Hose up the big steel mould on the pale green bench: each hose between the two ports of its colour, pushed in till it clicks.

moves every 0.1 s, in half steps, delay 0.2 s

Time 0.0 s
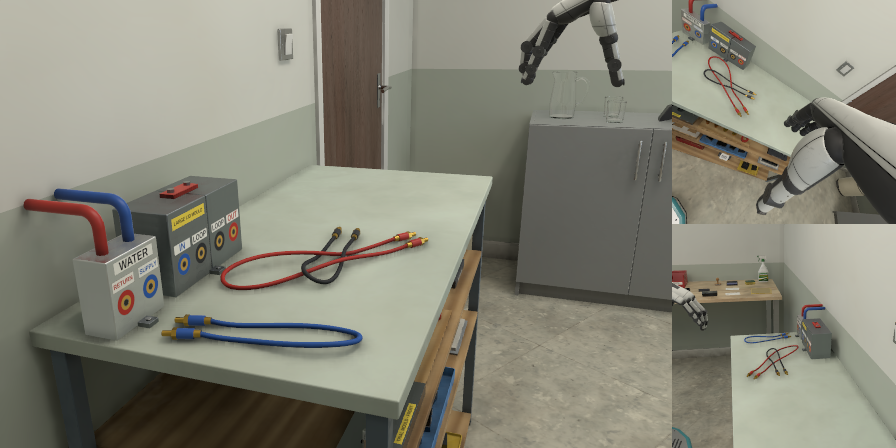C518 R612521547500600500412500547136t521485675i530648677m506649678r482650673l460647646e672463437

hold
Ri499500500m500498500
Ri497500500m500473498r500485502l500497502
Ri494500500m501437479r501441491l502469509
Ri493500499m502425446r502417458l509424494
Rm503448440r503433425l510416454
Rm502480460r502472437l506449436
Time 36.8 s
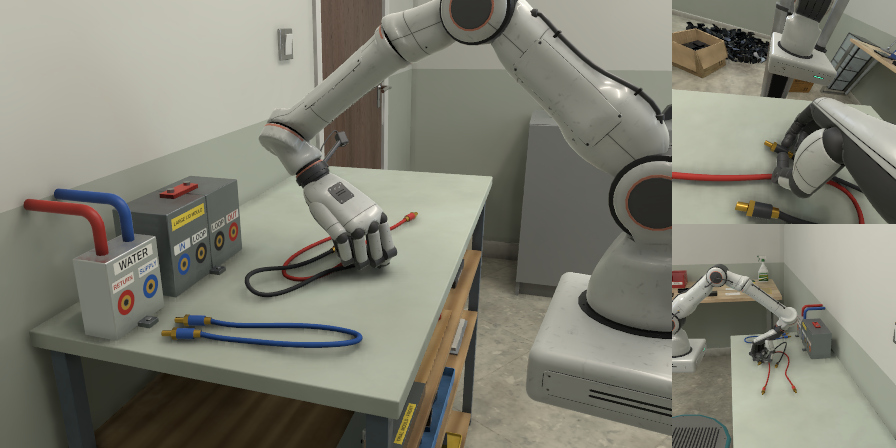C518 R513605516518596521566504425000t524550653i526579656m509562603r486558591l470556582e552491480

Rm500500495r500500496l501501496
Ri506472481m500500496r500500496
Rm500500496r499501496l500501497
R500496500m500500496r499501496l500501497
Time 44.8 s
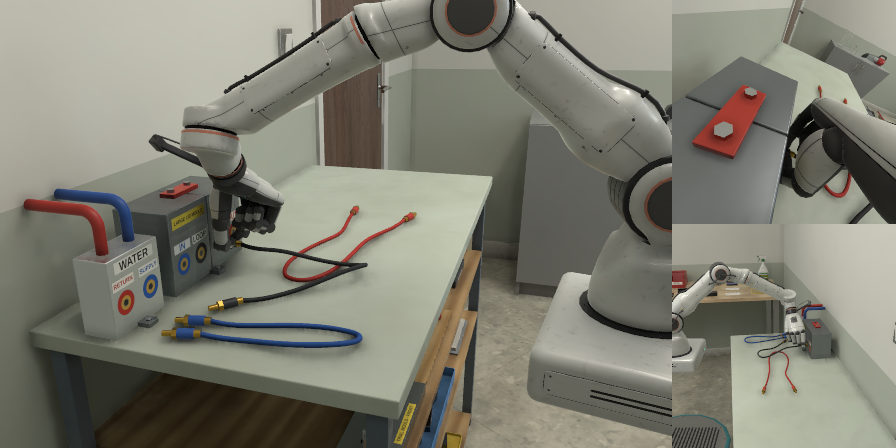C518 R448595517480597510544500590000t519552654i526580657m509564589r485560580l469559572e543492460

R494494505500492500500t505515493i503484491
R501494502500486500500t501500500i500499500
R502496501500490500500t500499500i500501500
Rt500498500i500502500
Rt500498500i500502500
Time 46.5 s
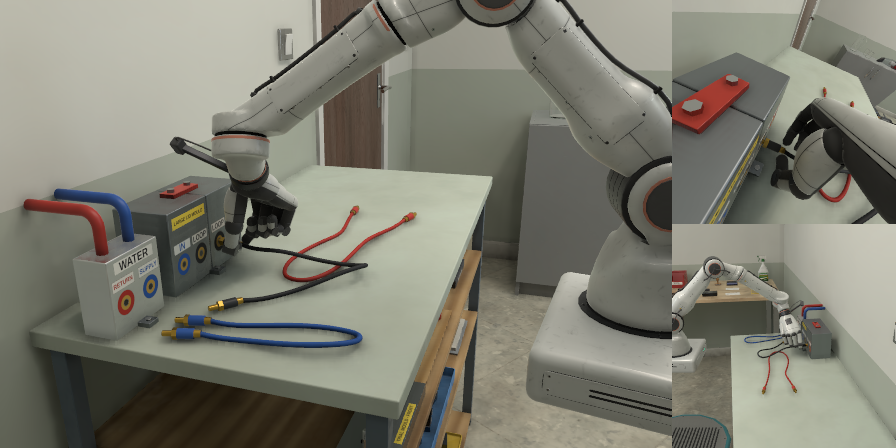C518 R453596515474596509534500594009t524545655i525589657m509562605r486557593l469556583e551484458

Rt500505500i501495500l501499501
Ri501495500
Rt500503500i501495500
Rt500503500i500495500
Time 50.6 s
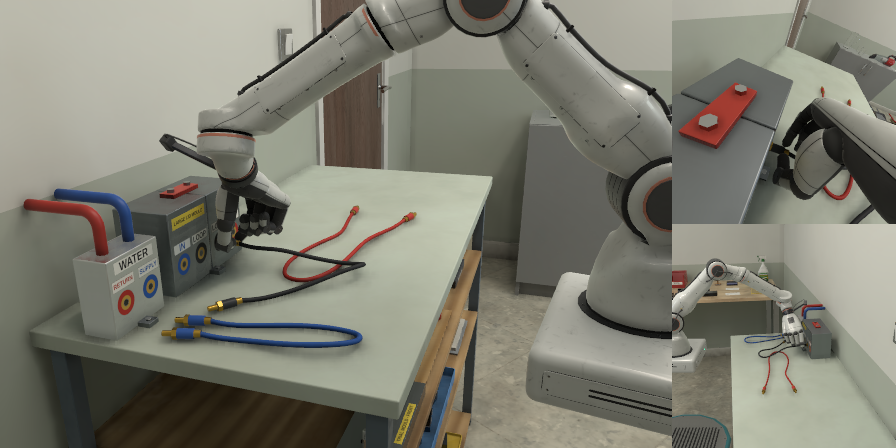C518 R449595516475596511540500592009t524545655i525589656m509562604r486557592l469557581e547487459

R509470497t499501500i500499500l501500502
R513464483500490500500i500499500l501499501
R518464468500478500500t500501500l501499501
R519476458500470500500
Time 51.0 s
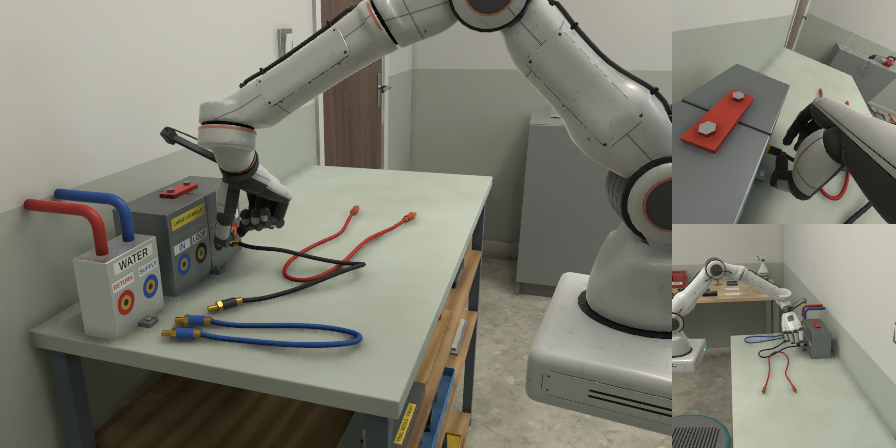C518 R451590514475596510537500593010t524544655i525589657m509562606r486557594l469557583e551484458

R518492453500466500500l500499501
R518502453498466499500
R518502453498466499500
R518504453500466500500
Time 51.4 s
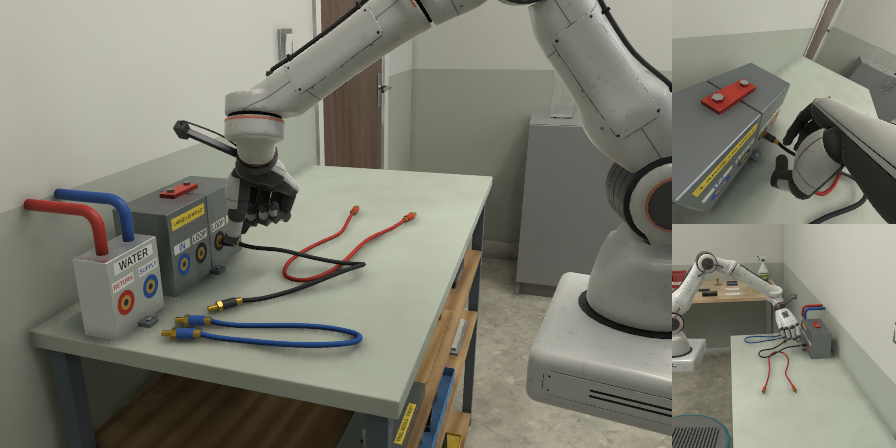C518 R454587504473596504513500599009t524545655i525589657m509562605r486557594l469555584e561476454

R517506451499464502500
R517508451498464501500
R518510453498466499500
R518512453498466499500
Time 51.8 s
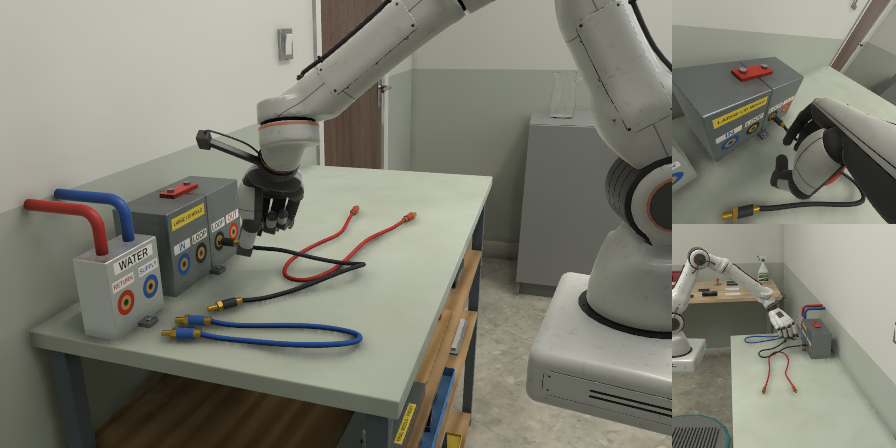C518 R458589493473596497487500599009t524545654i525589657m509562605r486557594l469555584e570471452

R516514453499466502500
R515512457499468502500
R516512461498472499500
R511508472498480499500
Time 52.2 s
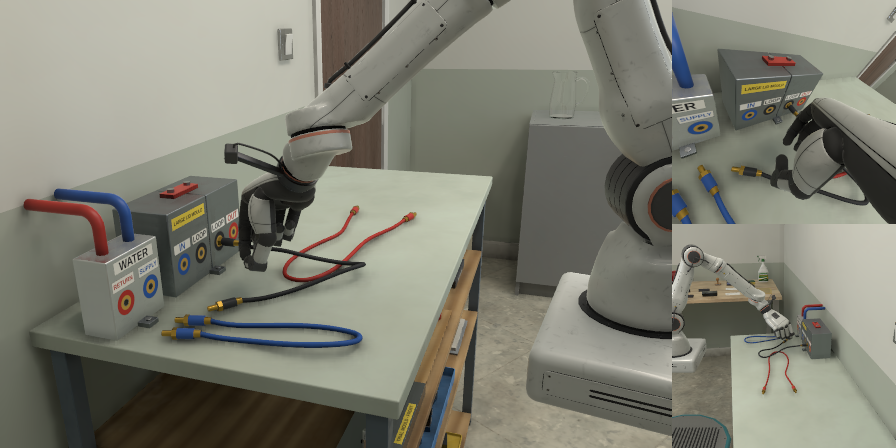C518 R461592483474596490463499593009t524545654i525589657m509562605r486557594l469555584e575469451

R508506481498486499500
R505502491
hold
hold
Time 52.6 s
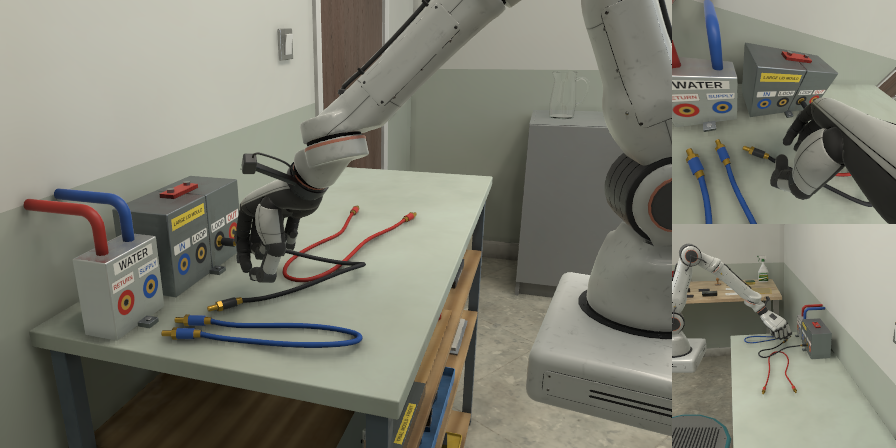C518 R463594478476596487452500588009t524545654i525589657m509562605r486557594l469555584e577468450

R502498501
hold
R502498501500498500500
hold
hold
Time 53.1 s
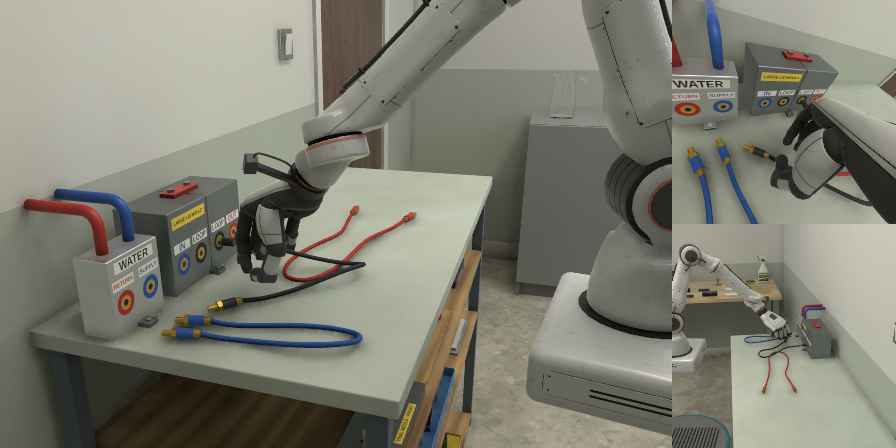C518 R463594478476596487452500588009t524545654i525589657m509562605r486557594l469555584e577468450

hold
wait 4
R493504496
R482514490499496502500
R470526483499492502500
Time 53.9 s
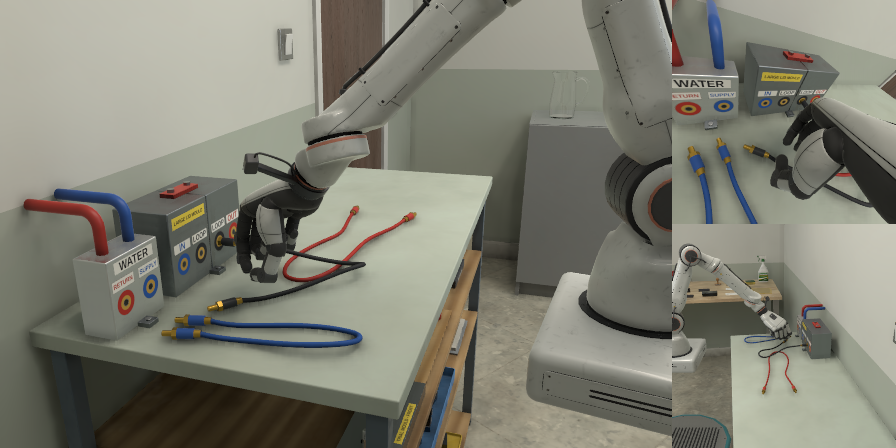C518 R462594478476596486452500588009t524545654i525589657m509562605r486557594l469555584e577468450

R463532478500492500500
R472536483
R486534492501498502500t500502500i500497500
R499522498t500504500i501495500
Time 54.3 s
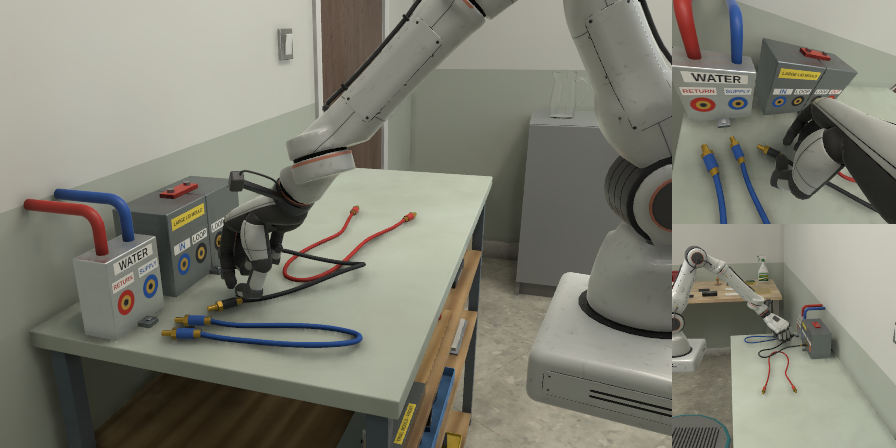C518 R455601474478596485447501585009t525545654i525589657m509562605r486557594l469555584e568472450

R502510501t500504500i501495500
Rt500503500i501495500
Rt500503500i500495500
Ri500498500
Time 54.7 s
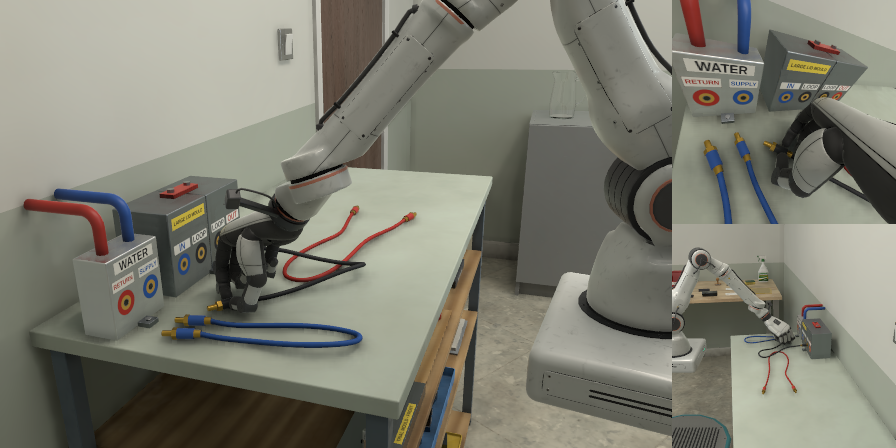C518 R454605473476596486447500585003t525549655i526584657m509561605r486557594l469555584e566473451

Rt501504498i501495497m500500499r500500499
Rt502515492i503484491m500500496r500500496l501501497
Rt503525485i505475483m500499495l501501496
Rt504527484i506474483m500500495r500500496
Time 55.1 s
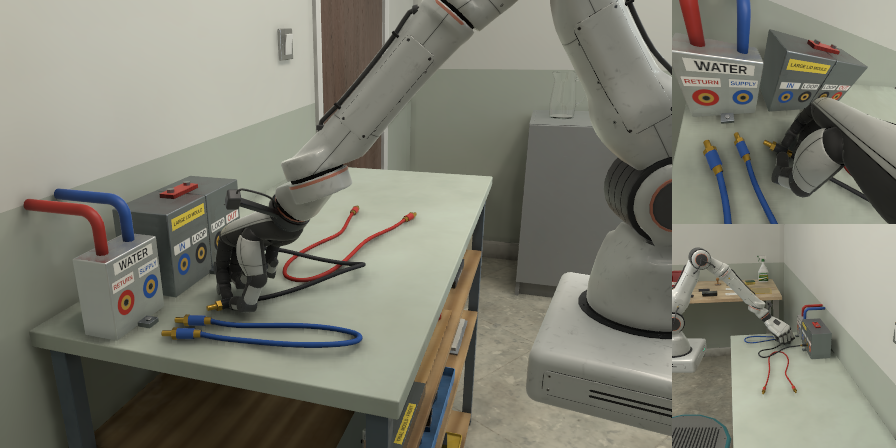C518 R454605473476596486447500585000t525551654i526581656m509561604r486557592l470555583e566473451

Rt504529484i506473483m500500495r500500496l501501496
Rm500500496r500500496
Rm500500496r499501496l501501497
R502496501m500500496r499501496l500501497
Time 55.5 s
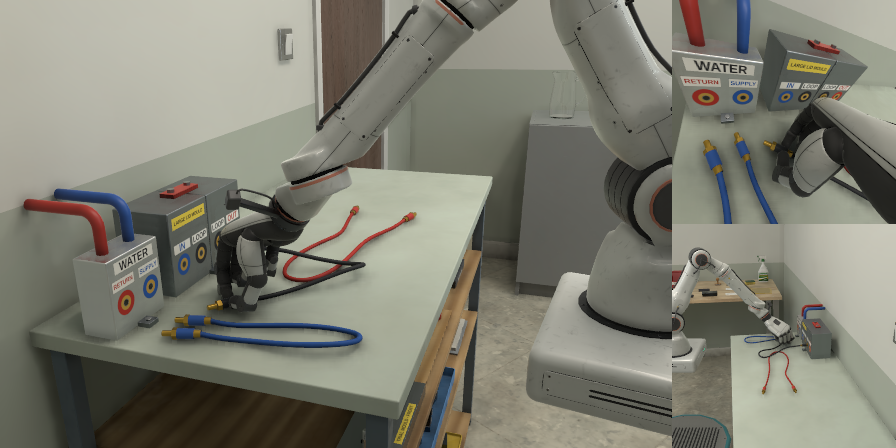C518 R454605473476596486447500585000t524552654i526580656m509561597r486557587l470557578e566473451

R503484503500502500500m500500496r500501496l500501497
R504468507500508500500m500501496r500501496l500501497
R506450516500518500500
R506442521501528498500m500502498r499502498l500501498
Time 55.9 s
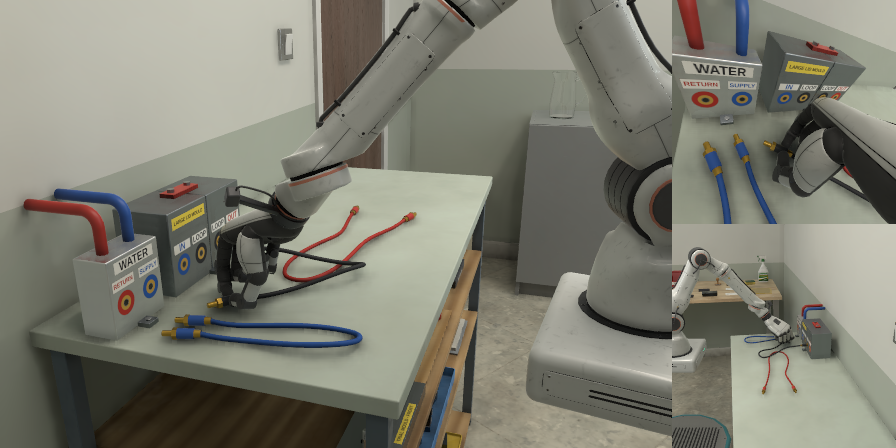C518 R455602474476596486450500586000t524552654i526580656m509562592r486558582l470558574e567472450

R509454526501534498500
R510474528501536498500
R510490530501536498500m500501499r500502499
R508498530501536498500
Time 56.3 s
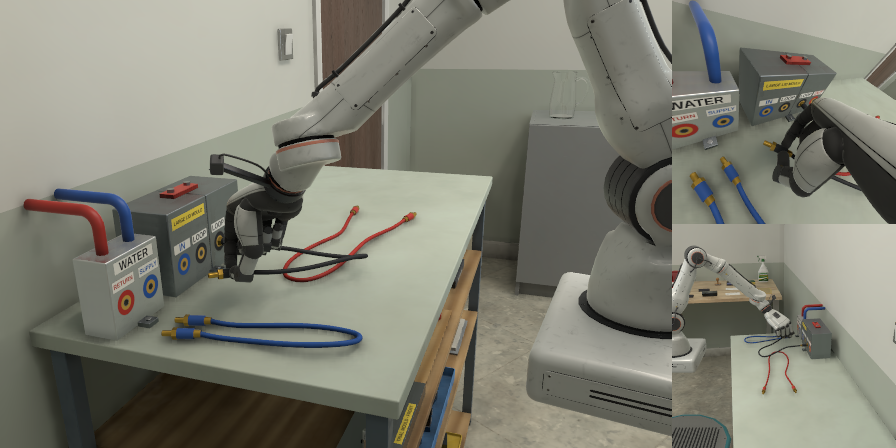C518 R456593480474596492471500596000t524552654i526580656m509564590r486560580l469559573e570471449

R508500530501538496500
R508500530501538496500
R508500530501536498500
R508502530501536498500
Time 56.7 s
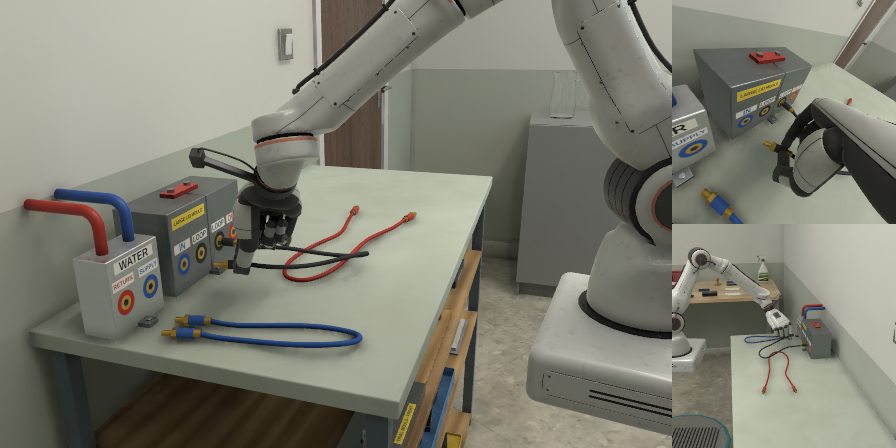C518 R457593486474597499499500600000t524552654i526580656m509564589r486561580l469559572e564474449

R505502531501536498500
R503502530501536498500
R498502527501530498500
R493504523501522498500
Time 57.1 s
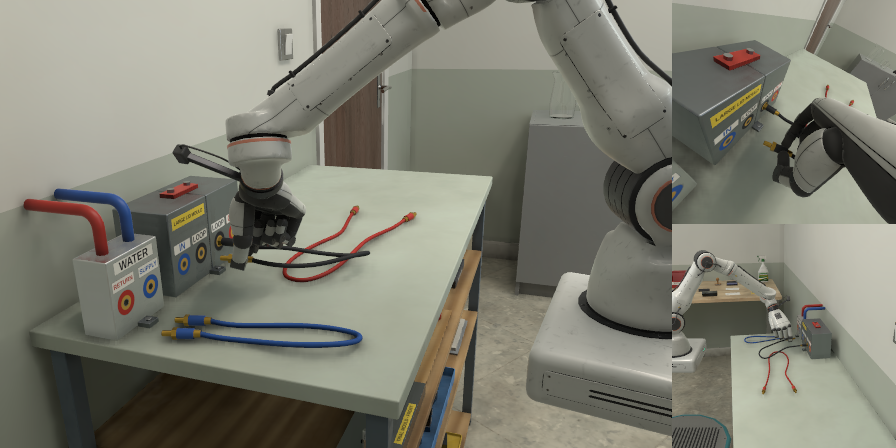C518 R458594493476597506525500597000t524552654i526580656m509564589r486561580l469559572e557478450

R491504516
R493502508500504500500
hold
hold
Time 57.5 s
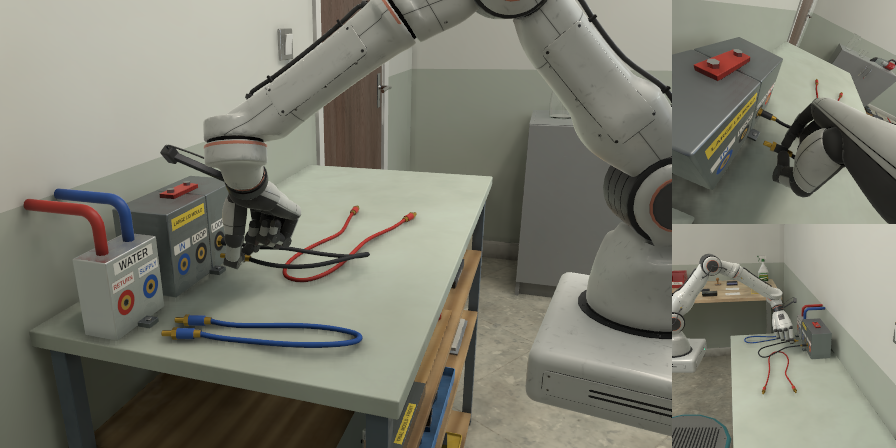C518 R456595497478597508535500594000t524552654i526580656m509564589r486561580l469559572e552482451

hold
R493496504
R481496509
R472498510500502500500
R469498512500504500500
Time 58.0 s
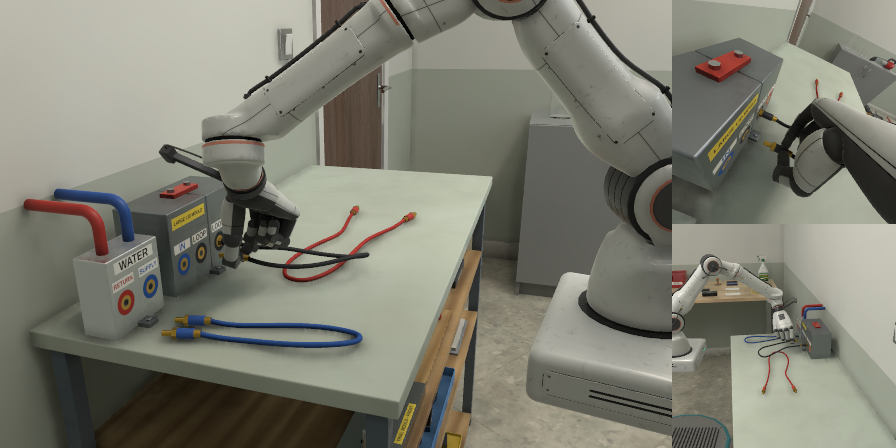C518 R454595497478597508535500593000t524552654i526580656m509564589r486561580l469559572e551483452

R473496513
R478496510
R483496507
R488498507
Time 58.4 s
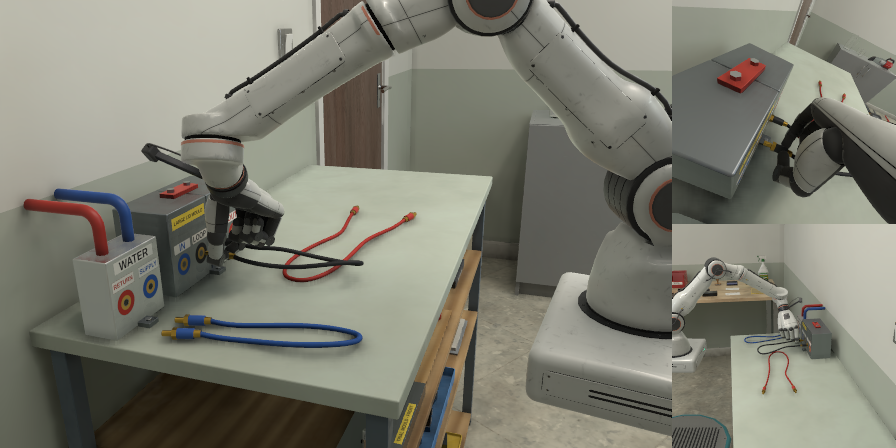C518 R448595500478597509537500593000t524552654i526580656m509564589r486561580l469559572e546488453

R492498506
R497496503
hold
hold
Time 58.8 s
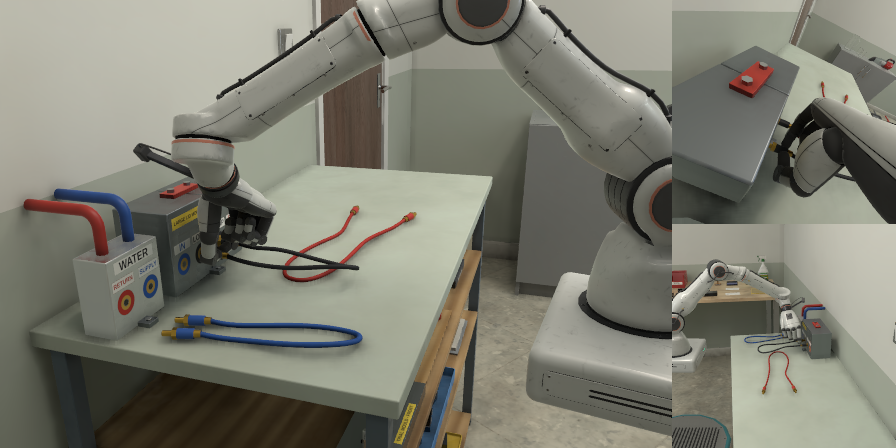C518 R445595500478597509537500593000t523552654i526580656m509564589r486561580l469559572e545489453

R493496504
R488496507500502500500
R483494507500506500500
R484496506500510500500
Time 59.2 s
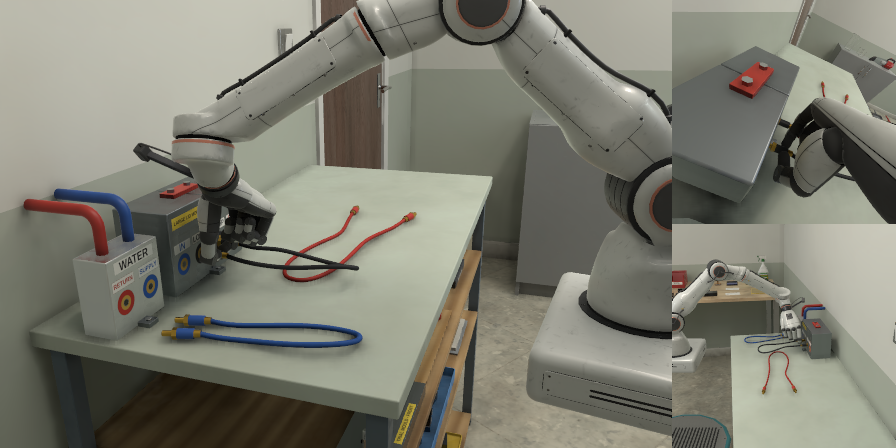C518 R444595501478597509537500593000t523552654i526580656m509564589r486561580l469559572e544490453

R481494507499510502500
R481494507499508502500
R483494507
R485494508502500501500
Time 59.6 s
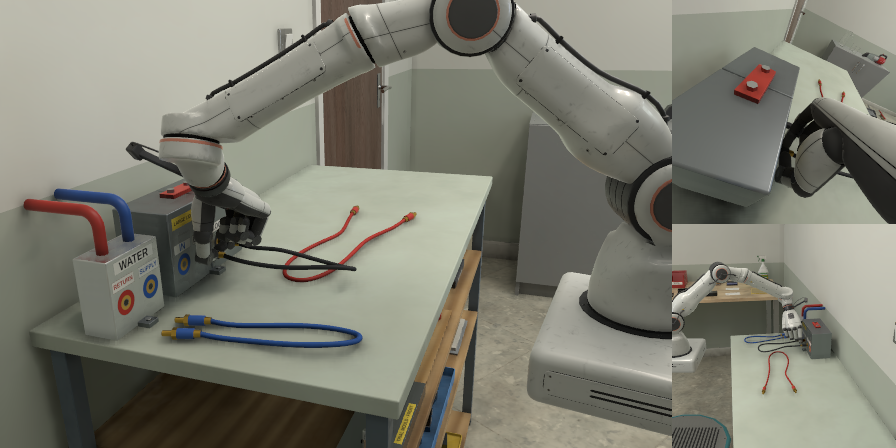C518 R443595501479597510544501590000t520552654i526580656m509564589r486561580l469559572e541494454

hold
hold
hold
R499496504500492500500t507521489i505478487
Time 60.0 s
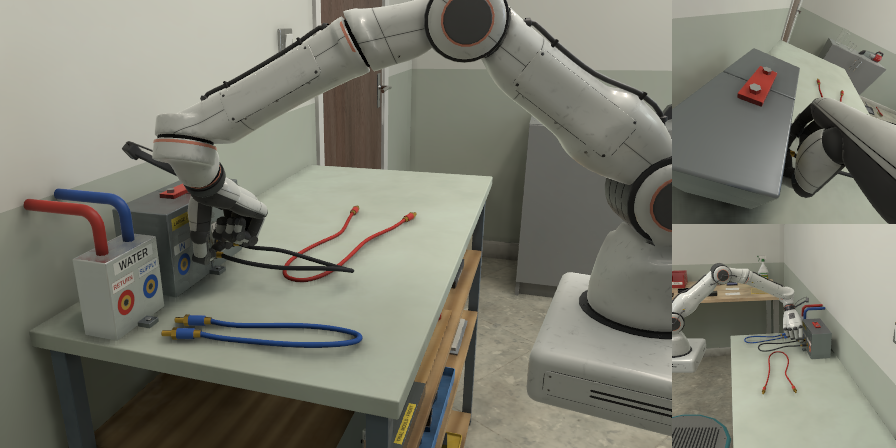C518 R442595501479597511545500589000t519552654i526580657m509564589r486561580l469559572e540495454

R503496503500486500500t502507497i501492496
Rt499500500i500501500
Rt499499500
Rt500499500i500502500
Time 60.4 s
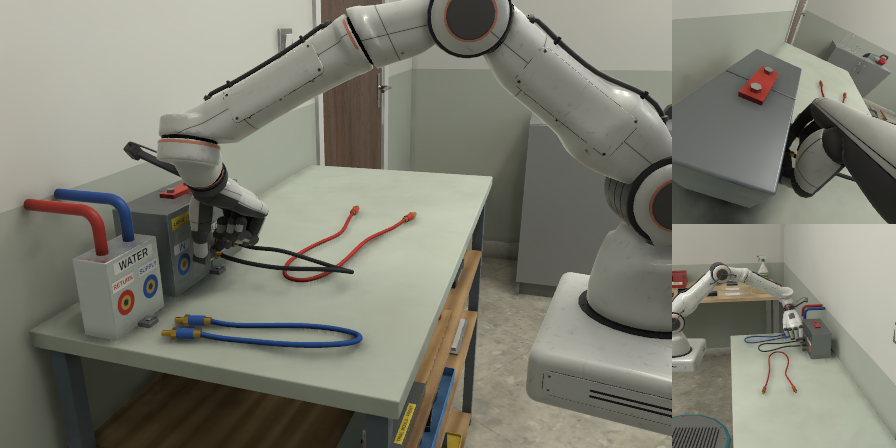C518 R442594501478597510540500592000t520551654i526580657m509564589r486561580l469559572e542492454

R504496501t501498500i500502500
R506486500t501495500i499506500m500499502r500499502l500499502
R510474495t504494500i499506500m500499508r500500505
R516464474500498500500t504497500m500499508r500499506l501497507
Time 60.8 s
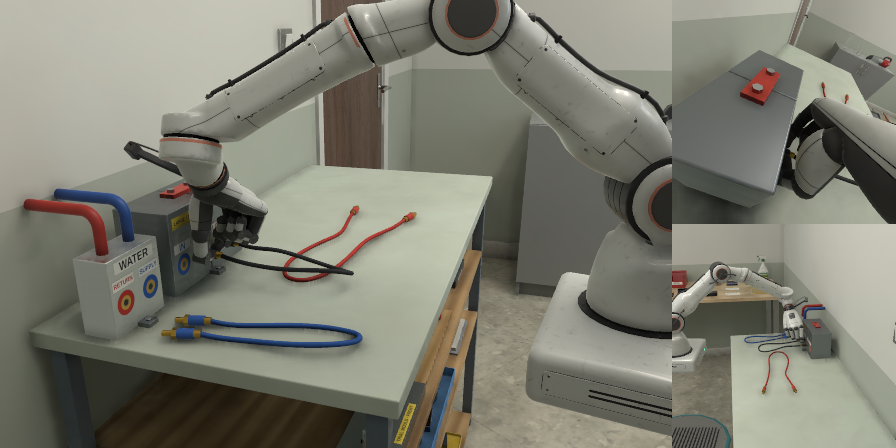C518 R442594502478597510540500592004t519549654i526583657m509564589r486561580l469559572e542492454

R522462448499496502500i500501500m500500509r500499504l501499504
R527478423501494502500t502501500m500499508r500496506l501498507
R527498410501494502500m500498506r500497505l501499506
R527514402501494502500m500500503r500498505
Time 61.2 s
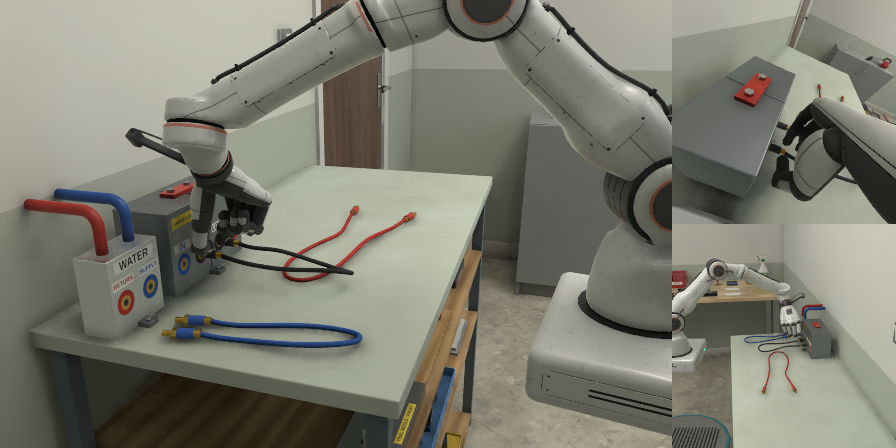C518 R445587494477597509538500593010t523545654i525589657m509563600r486560586l469557578e548485449

R528520406m500500502r500500503
R527522418500496500500r500500503l500500501
R522520434499496502500
R516516453498496501500
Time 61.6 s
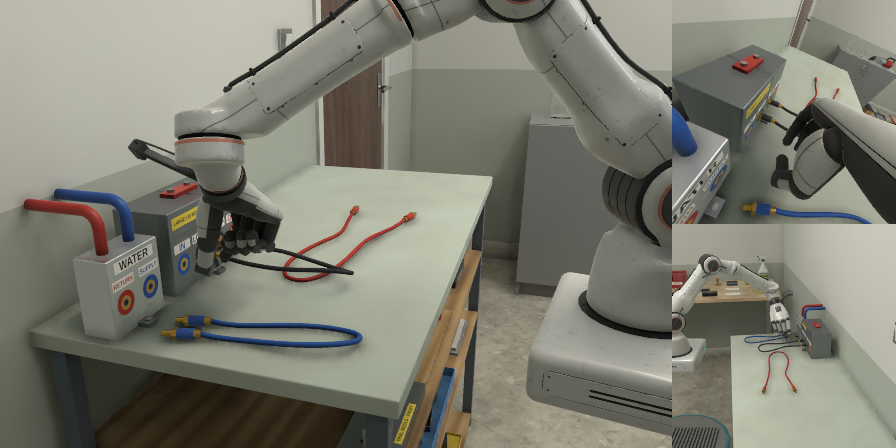C518 R451590474475596510535499594009t524545654i525589657m509562605r486557592l470556584e552482441

R512510468
R505504483498498499500
hold
R502498501
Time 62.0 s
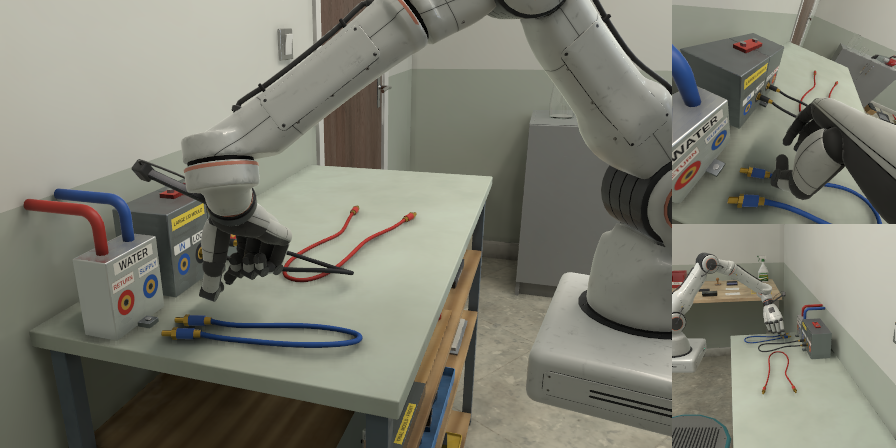C518 R454594464474596509532500595009t524545654i525589657m509561605r486557594l469556584e553482438

R504498501
hold
hold
R496500499498496501500
R490504497493492502500
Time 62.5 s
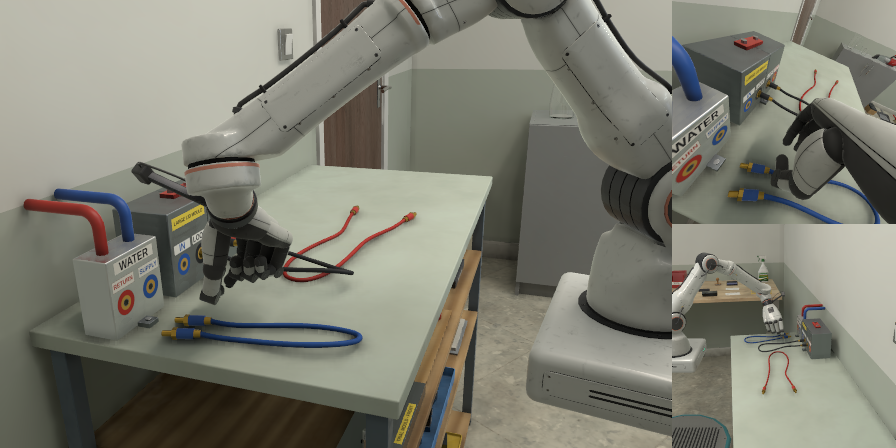C518 R454594463474596509532500595009t524545654i525589657m509561605r486557594l469556584e553482438

R485512493486486504500
R478518491480482504500
R474522488477480506500
R476524489480480504500
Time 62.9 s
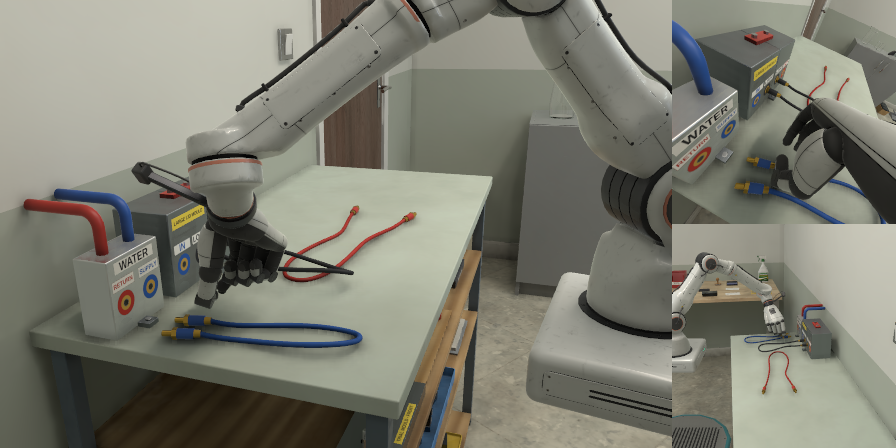C518 R450597461472596498523509597009t524545654i525589657m509561605r486557594l469556584e554481440

R485528493486486504500
R494530498493494502500
R502522509504504501500
R505508518513514500500
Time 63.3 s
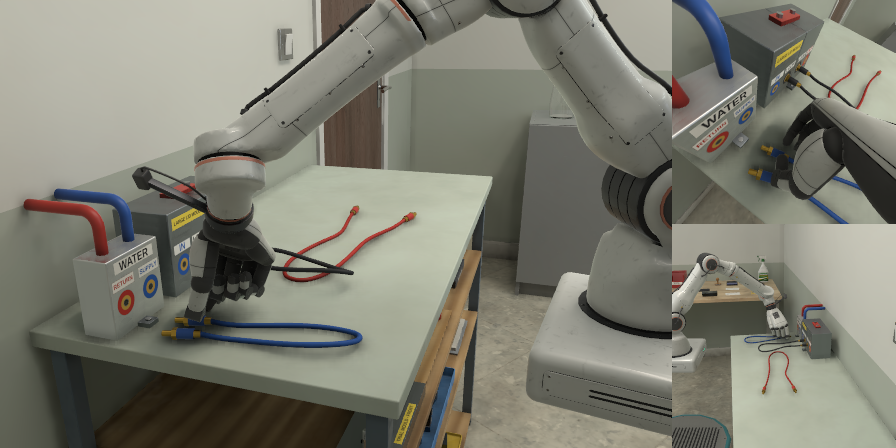C518 R446603459470594485513520597009t524545654i525589657m509561605r486557594l469556584e552482442

R506502523520520498500
R505502526523522494500
R504504522518520495500
R503502518514514496500
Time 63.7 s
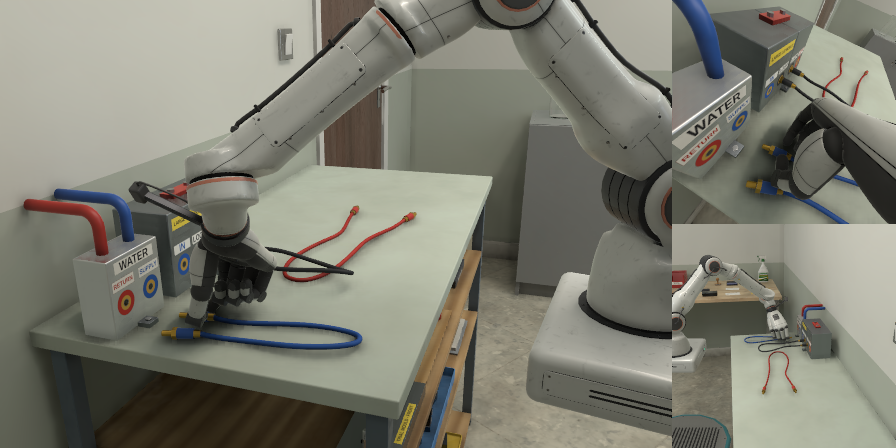C518 R446605464472596500526507596009t524545654i525589657m509561605r486557594l469556584e547487440

R505500512509508498500
R505500506504504499500
R501498496
R501498490
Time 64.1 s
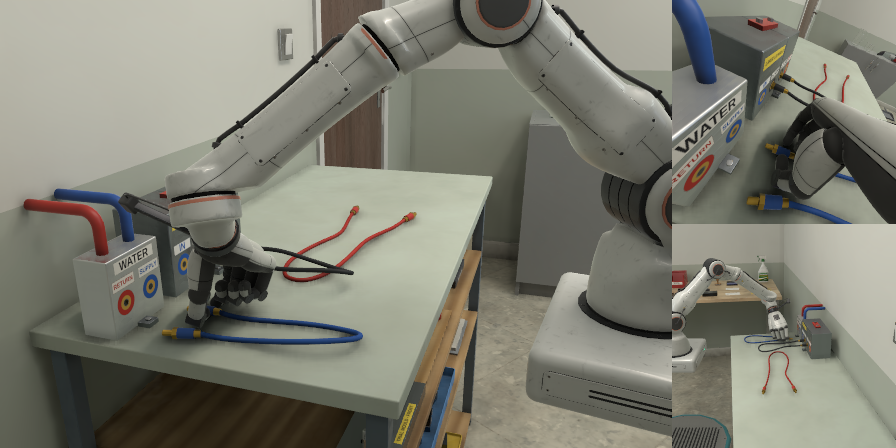C518 R447605467474596509533500595009t524545654i525589657m509561605r486557594l469556584e544490439

R502498492
hold
R502498501
Rt500504501i500495500
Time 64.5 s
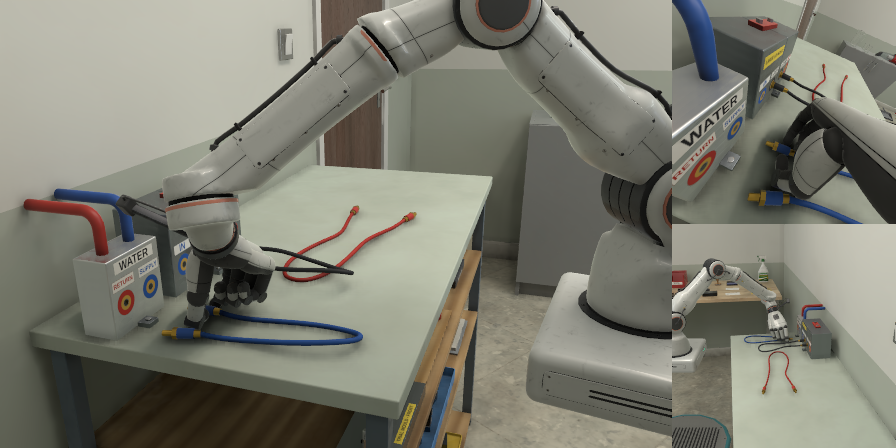C518 R446605466474596509533500595009t524545654i525589657m509561605r486557594l469556584e544490438

hold
Rt500504500i501494500
Rt500503500i501494500
Rt500499500i500499500
Rt502509495i502490494m500500498r500500498l501500498
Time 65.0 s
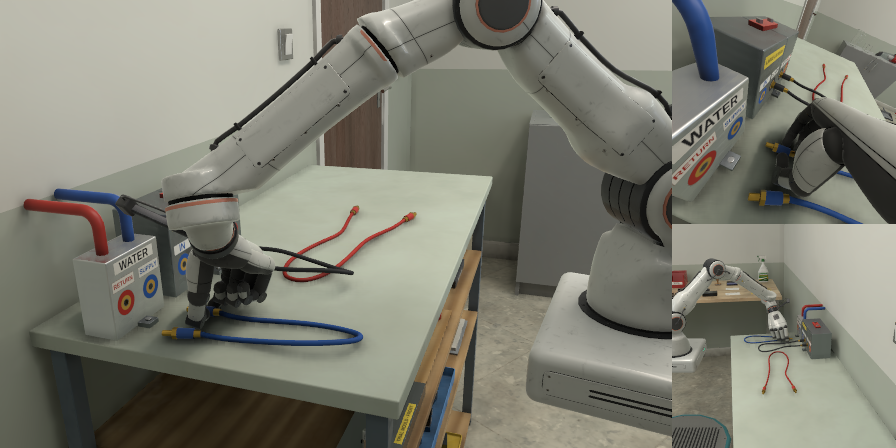C518 R446605466474596509533500595002t524549655i526583658m509561605r486557594l469556584e544490438

Rt503521488i504480487m500500496r500500496l501501496
Rt504529483i506473481m500500495r500500496
Rt504527485i505474483m500500495r500500496l501501496
Rt504528485i505473483m500500495r500500496l501501497
